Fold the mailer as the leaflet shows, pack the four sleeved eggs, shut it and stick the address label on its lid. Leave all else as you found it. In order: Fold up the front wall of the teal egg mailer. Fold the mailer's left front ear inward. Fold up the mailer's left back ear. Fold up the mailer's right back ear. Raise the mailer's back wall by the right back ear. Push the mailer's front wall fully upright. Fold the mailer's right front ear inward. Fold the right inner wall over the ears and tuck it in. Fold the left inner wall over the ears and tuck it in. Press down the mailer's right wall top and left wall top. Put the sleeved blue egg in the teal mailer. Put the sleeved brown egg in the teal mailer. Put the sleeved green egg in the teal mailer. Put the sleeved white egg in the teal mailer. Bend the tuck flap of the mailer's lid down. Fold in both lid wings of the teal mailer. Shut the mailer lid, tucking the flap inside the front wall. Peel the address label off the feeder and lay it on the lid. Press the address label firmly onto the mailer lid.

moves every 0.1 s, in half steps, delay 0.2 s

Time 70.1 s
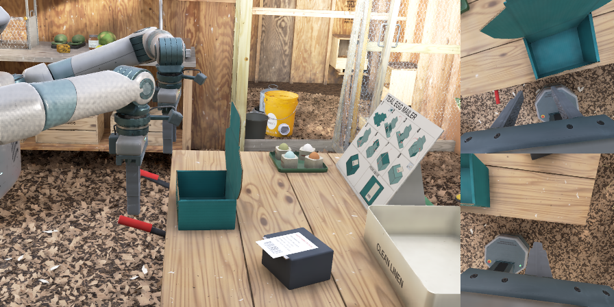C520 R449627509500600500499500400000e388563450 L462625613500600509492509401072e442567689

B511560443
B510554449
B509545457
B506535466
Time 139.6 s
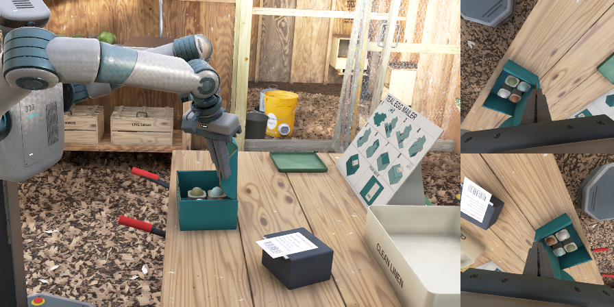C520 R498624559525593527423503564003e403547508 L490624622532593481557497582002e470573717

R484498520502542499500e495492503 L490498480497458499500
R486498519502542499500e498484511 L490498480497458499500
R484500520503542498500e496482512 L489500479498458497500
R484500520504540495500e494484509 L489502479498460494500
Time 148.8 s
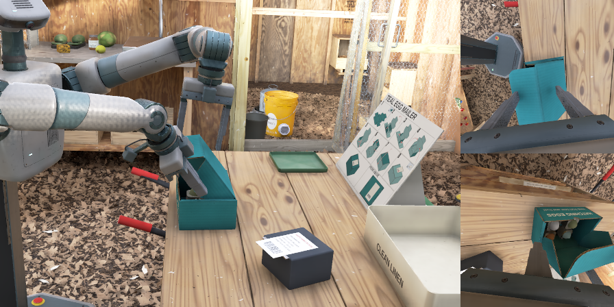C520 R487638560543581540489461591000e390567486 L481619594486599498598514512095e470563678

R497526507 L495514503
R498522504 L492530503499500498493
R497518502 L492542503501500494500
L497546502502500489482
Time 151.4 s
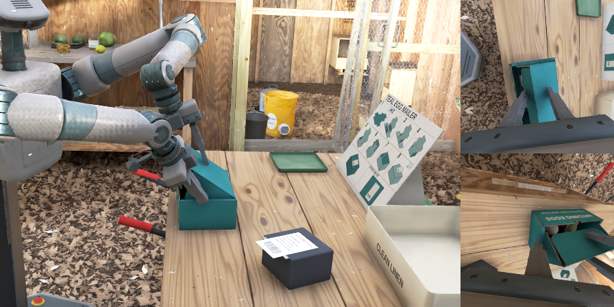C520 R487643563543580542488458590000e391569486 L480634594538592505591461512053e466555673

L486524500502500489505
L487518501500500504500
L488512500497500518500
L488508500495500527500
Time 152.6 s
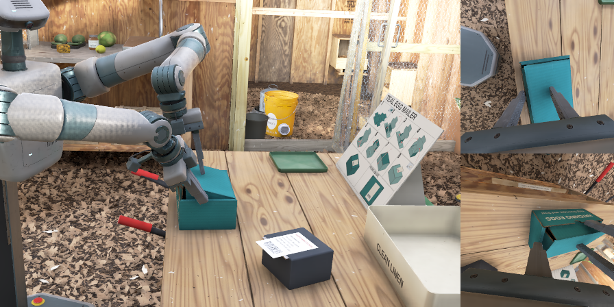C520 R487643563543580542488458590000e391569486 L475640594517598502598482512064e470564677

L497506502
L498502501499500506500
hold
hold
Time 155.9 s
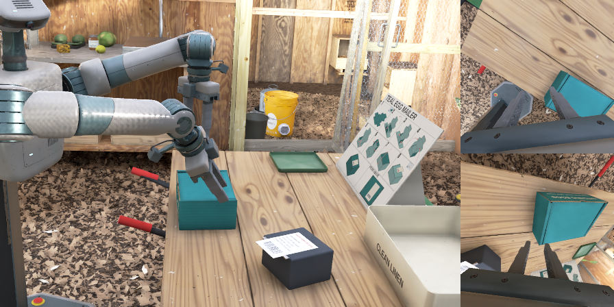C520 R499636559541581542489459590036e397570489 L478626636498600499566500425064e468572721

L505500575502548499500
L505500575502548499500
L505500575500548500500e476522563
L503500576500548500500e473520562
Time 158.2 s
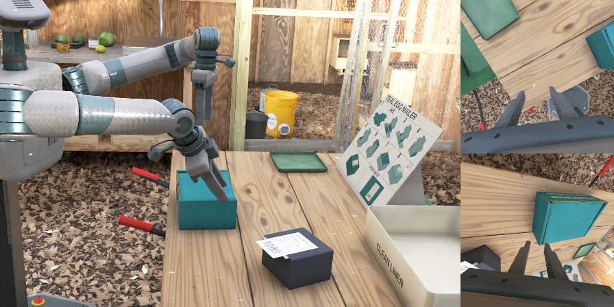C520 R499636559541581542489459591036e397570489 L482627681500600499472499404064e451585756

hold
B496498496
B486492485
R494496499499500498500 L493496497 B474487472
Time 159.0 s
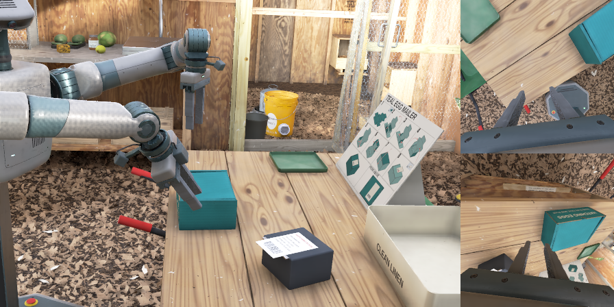C520 R477635543546580538496459591036e371569482 L471626665501600500464500407064e449585744

hold
hold
R489492498
hold
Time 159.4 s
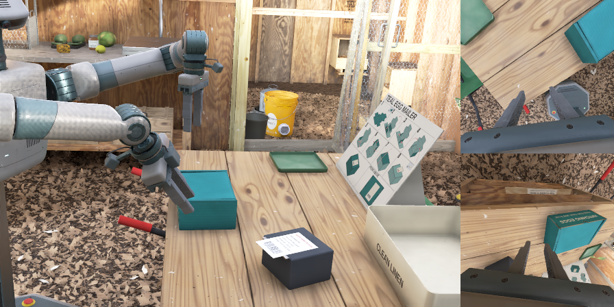C520 R480637543545581537497460591036e371570483 L474628666499600499464499407064e449586743

hold
hold
hold
hold
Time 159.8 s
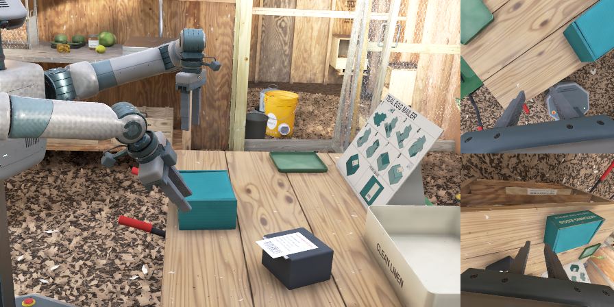C520 R478636543545581537497460591036e371570482 L472627665500600499464499407064e449585743

hold
hold
R497496499
R499482498498496497500
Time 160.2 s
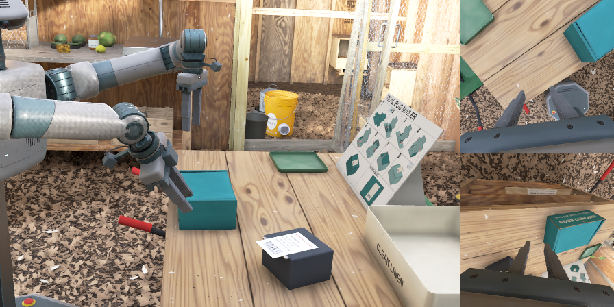C520 R478636543545581537497460591036e371569482 L472627665500600499464499407064e449585743

R504468495495490492500
R510466486489480483500
R517478478486474478500
R520492471481468474500
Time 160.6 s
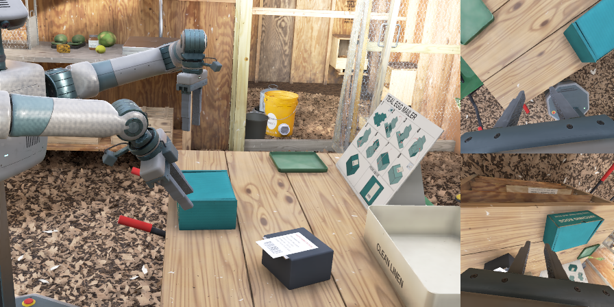C520 R479632542547580537490462592036e370569482 L472627665500600499464499407064e449585743

R523500469480468472500
R524502471479468471500
R526504470479468471500
R524504471479468471500
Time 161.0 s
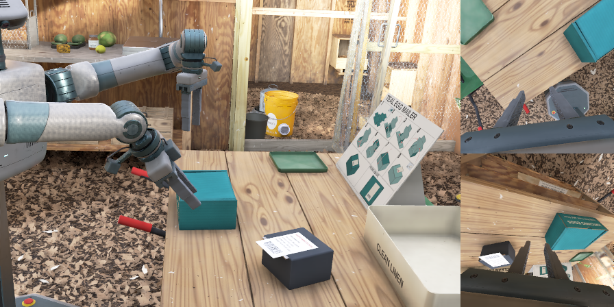C520 R483632537552577538468476592036e369574480 L472627665500600499464499407064e449585743

R525506468479468471500
R523506469477470472500
R523506469477470472500
R524506471476470470500
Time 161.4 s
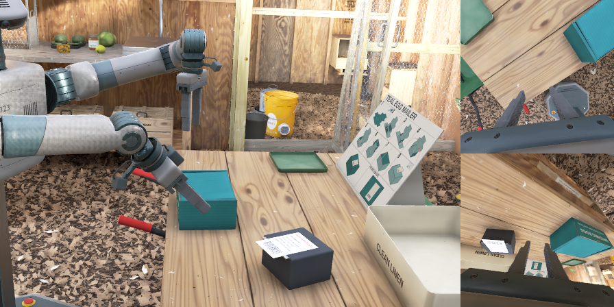C520 R488633532557572539448495586036e369580478 L472627665500600499464499407064e449585743

R523506469476470470500
R523506469475472471500
R523506469475472471500
R524506471475472471500
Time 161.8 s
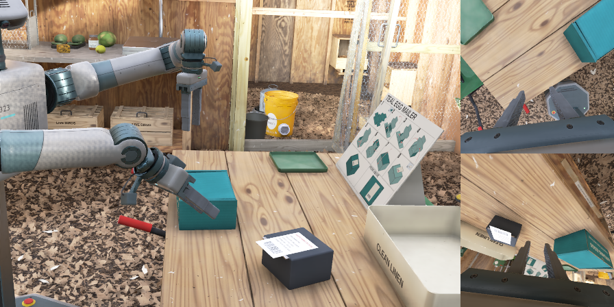C520 R492634527562568540435516574036e368587476 L472627665500600499464499407064e449585743

R524506471474474469500e506530498
R524506471472474470500
R524506471472474470500
R524506471472474470500
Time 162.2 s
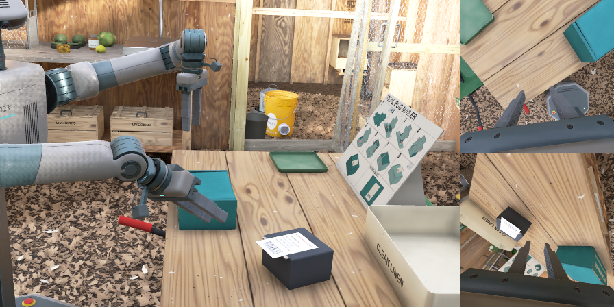C520 R497636521567563540429539559036e368592476 L472627665500600499464499407064e449585743

R524506471472476470500
R523506469472476470500
R523504469470476472500
R523504469469478470500
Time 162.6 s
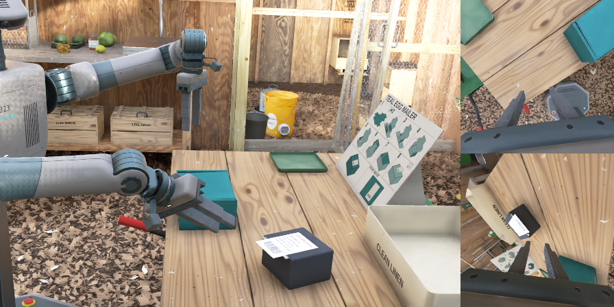C520 R501637516571558540430559540036e369598475 L472627665500600499464499407064e449585743

R524504471469478470500
R524506471469478470500
R524506471469478470500
R524506471469480470500
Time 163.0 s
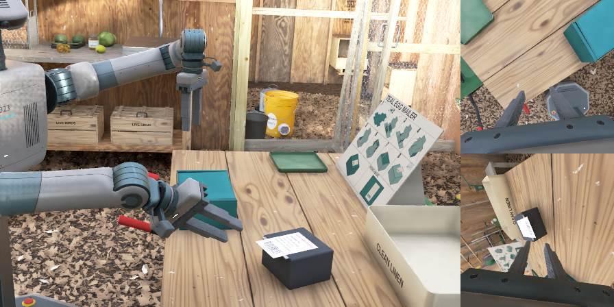C520 R506638511575552540438576518036e370605476 L472627665500600499464499407064e449585743

R525506472469480470500
R527508476467482471500
R529510482469484473500
R533512496473486477500
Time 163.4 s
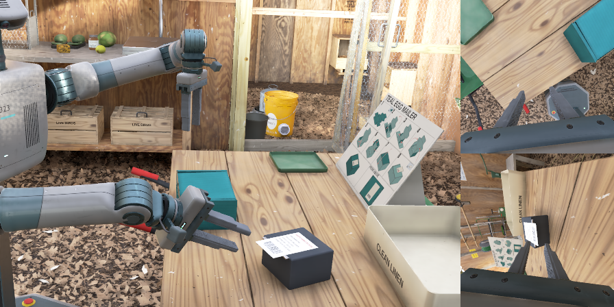C520 R510640506579546541451587496036e372612477 L472627665500600499464499407064e449585743

R534512505482490483500
R524510508
hold
hold
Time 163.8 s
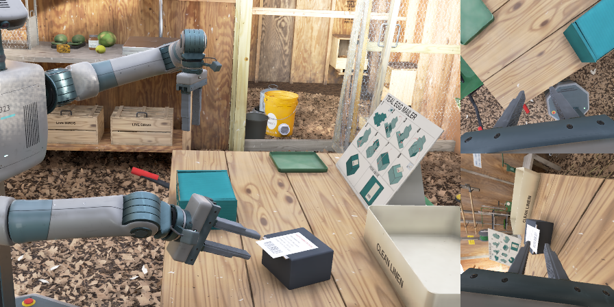C520 R516642506581543541462590482036e376617481 L472627665500600499464499407064e449585743

hold
R509502506
R522508512
R531512519499500498500
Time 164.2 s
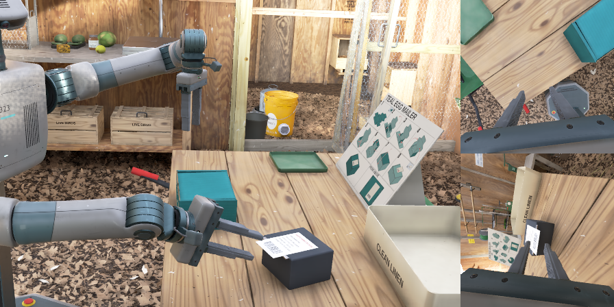C520 R517642506581542541462591481036e377617481 L472627665500600499464499407064e449585743

R532514517
R531514519
R528512515
R519508512
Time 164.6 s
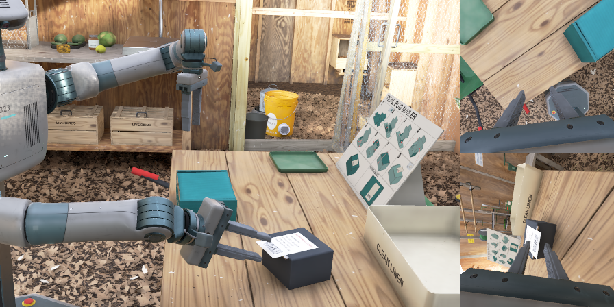C520 R523645509581542541463591481036e382619485 L472627665500600499464499407064e449585743

hold
hold
hold
hold
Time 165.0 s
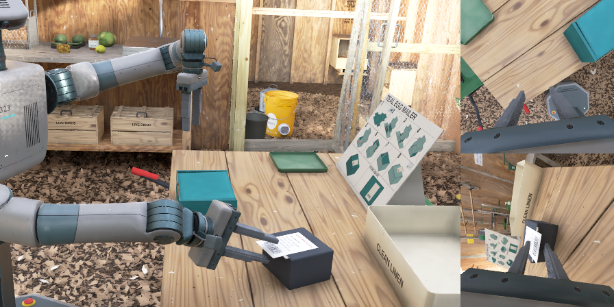C520 R525646510581542541463591481036e385620488 L472627665500600499464499407064e449585743

R497498499500500500464
hold
hold
hold
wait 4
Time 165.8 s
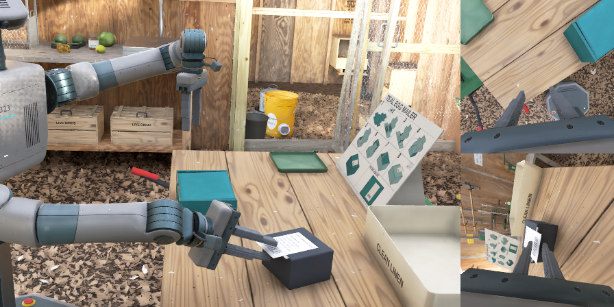C520 R525646510581542541463591481007e385620487 L472627665500600499464499407064e449585743

hold
hold
hold
hold
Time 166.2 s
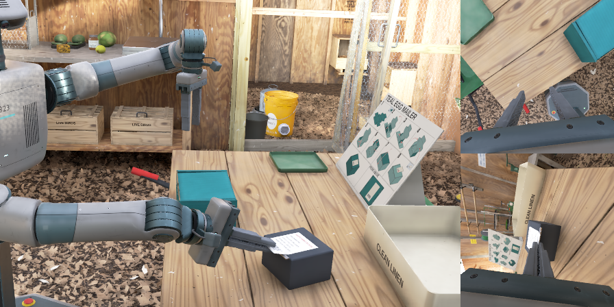C520 R525644510582540541465592482002e385620487 L472627665500600499464499407064e449585743

R486496497497500507500
R477474491
R468444487
R463418483e478442476
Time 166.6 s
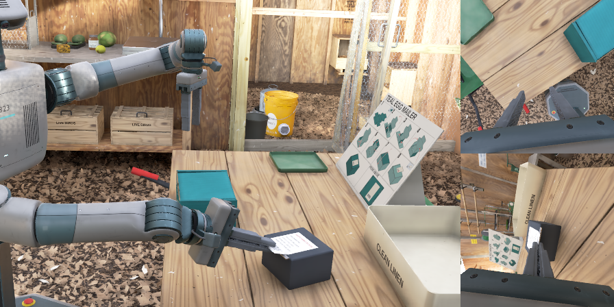C520 R526644510582540541464592482000e384619487 L472627665500600499464499407064e449586743

R469404489
R473406495
R473420517496504500500
R468436544493510500500
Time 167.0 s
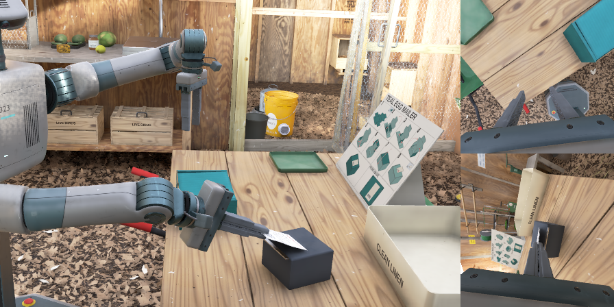C520 R520631507581542540462591481000e380609482 L472627665500600499464499407064e449585743

R459456566490516499500
R453470579489518498500
R448482587490518499500
R447488592491516501500
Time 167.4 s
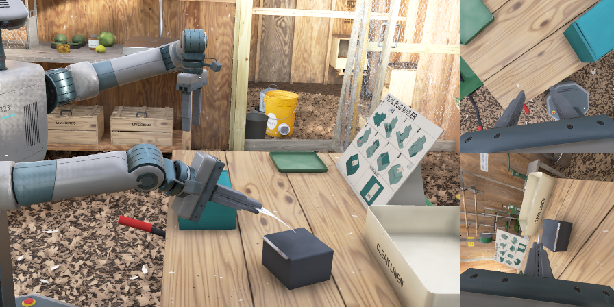C520 R515621515584544533461590479000e374596478 L472627665500600499464499407064e449585743

R447490595492516503500
R444490599493516504500
R445486603496516505500
R442484607497516507500
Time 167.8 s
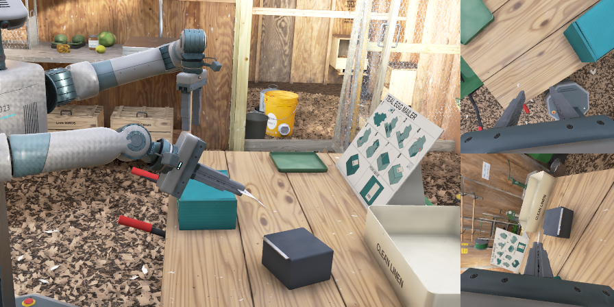C520 R506619530586546521458588478000e372589478 L472627665500600499464499407064e449585743

R443484609500514507500
R444484611501512509500
R446486612503512512500
R448490616504510514500e562458558
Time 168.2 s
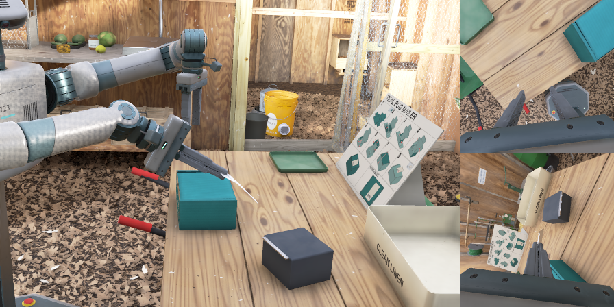C520 R497617549586549513453586481000e378586482 L472627665500600499464499407064e449585743

R452492618506510517500
R458496617507508519500
R462502609508506521500
R469512590508506516500
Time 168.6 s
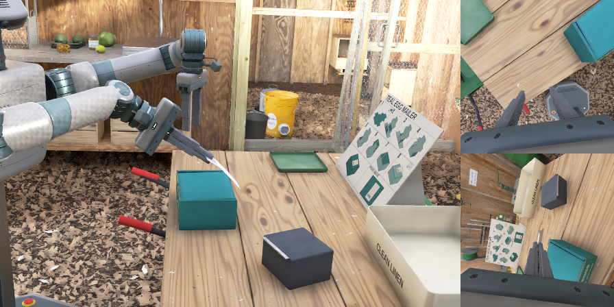C520 R489615569582556509445582486000e389579493 L472627665500600499464499407064e449585743

R478516566506504513500
R486510537
R492504514502500503500
hold
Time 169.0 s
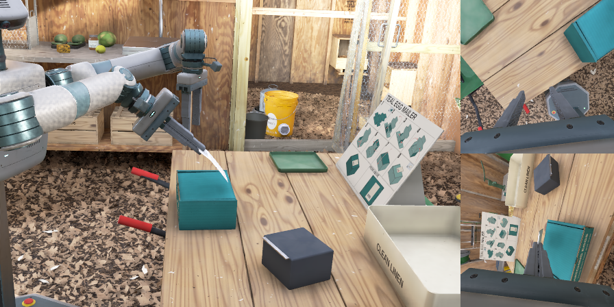C520 R484617584577564509437577491000e397576501 L472627666500600499464499407064e449585743

hold
hold
R500516500
R501532502
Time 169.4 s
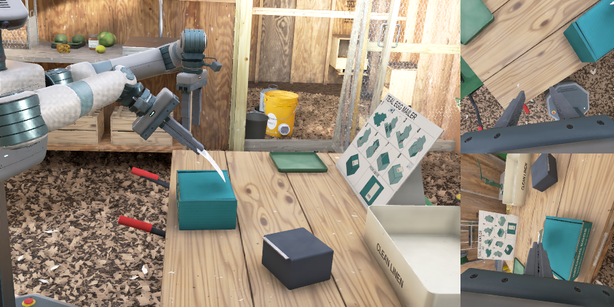C520 R484618585576564509436577492000e397576501 L472627665500600499464499407064e449585743

R498546501
R493546500502500499500
R485544498503500493500
R476540496502500489500e495536484
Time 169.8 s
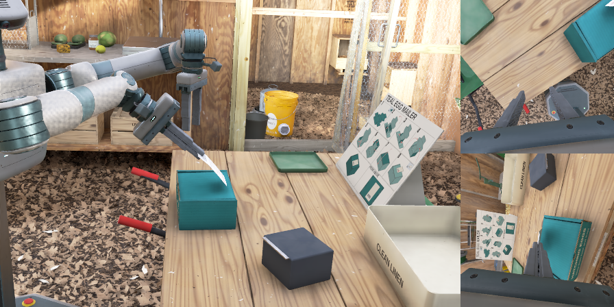C520 R484623585576564509436577492000e398581501 L472627665500600499464499407064e449585743

R473538495501500487500e494540483
R472538497501500487500e494544483
R476542499501500487500e495554482
R480542498503500486500e496556486
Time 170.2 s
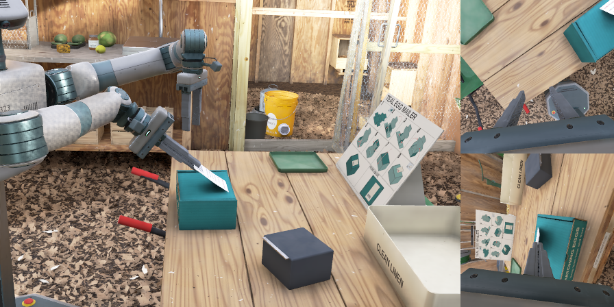C520 R481630585580560510441580493000e397587498 L472627665500600499464499407064e449585743

R485540498502500485500
R488538496501500487500
R492526498
R494512499500500496512
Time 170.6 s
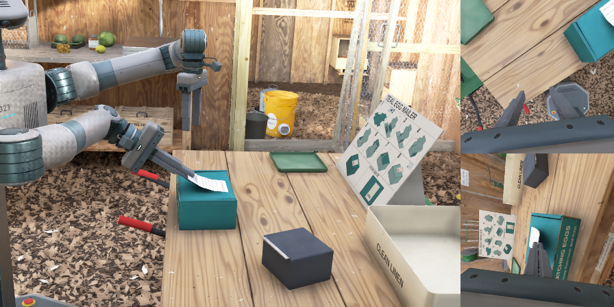C520 R478638584584553511448585494000e396597496 L472627665500600499464499407064e449585743

R496498498
R496492498
hold
R497494499
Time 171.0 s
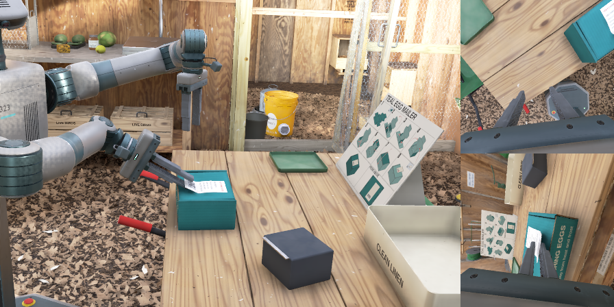C520 R477640584586550511450586494013e396599496 L472627665500600499464499407064e449585743

hold
hold
hold
hold
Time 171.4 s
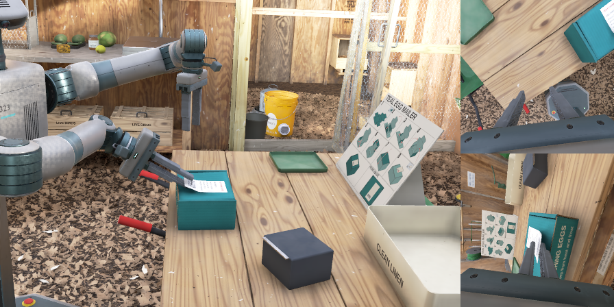C520 R477640584586550511450586494013e396599496 L472627665500600499464499407064e449585743

R476496496
R458492493
R451478493
R462464496501500502488
